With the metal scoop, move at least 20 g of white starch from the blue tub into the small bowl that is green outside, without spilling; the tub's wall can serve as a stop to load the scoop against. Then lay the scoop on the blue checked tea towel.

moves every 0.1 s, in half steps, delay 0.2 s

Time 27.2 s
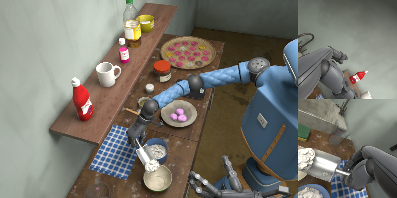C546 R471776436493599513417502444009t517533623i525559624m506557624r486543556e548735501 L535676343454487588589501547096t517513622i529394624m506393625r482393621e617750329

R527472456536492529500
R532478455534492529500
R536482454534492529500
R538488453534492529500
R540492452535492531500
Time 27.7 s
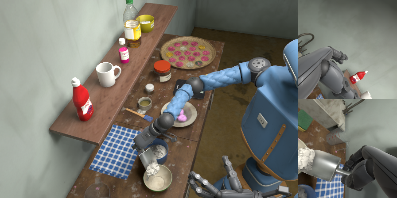C546 R477770426468586541421499439009t517533623i525559624m506557624r486543556e548732492 L535676343454487588589501547096t517513622i529394624m506393625r482393621e617750329

R544498453533492532500
R548504452533492532500
R549510454533492532500e515506439
R549514456533492532500
R550516458533494532500
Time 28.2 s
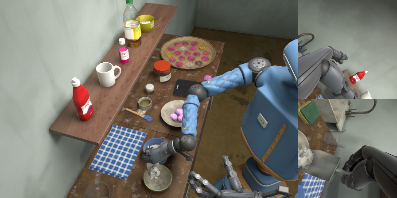C546 R488770413442555560427497432009t517533623i525559624m506557624r486543556e550734477 L535676343454487588589501547096t517513622i529394624m506393625r482393621e617750329

R552522459531494532500
R549522462529492533500
R545520468526494530500
R533514478519496521500e532530461
R524508489513498515500e523526478
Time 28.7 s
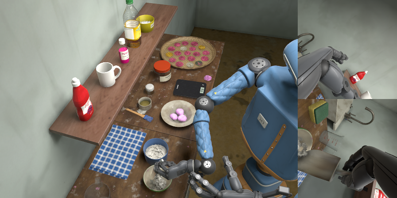C546 R500774402427516566432495427009t517533623i525559624m506557624r486543556e558740461 L535676343454487588589501547096t517513622i529394624m506393625r482393621e617750329

R512504498506498506500
hold
R499496504500500500500
hold
hold
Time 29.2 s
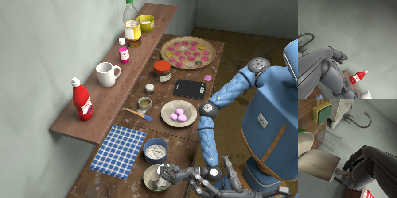C546 R503776400425507566434495425009t517533623i525559624m506557624r486543556e561743459 L535676343454487588589501547096t517513622i529394624m506393625r482393621e617750329

hold
hold
hold
hold
hold
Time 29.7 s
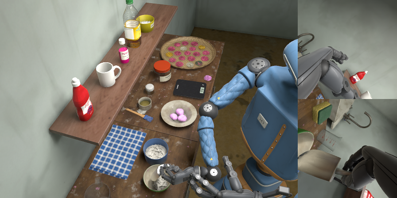C546 R503776400425508566434495425009t517533623i525559624m506557624r486543556e561743459 L535676343454487588589501547096t517513622i529394624m506393625r482393621e617750329

hold
hold
R502476506499504498500e501500502
R497454511496508493500e494498508
R483438528487516483500e484488517
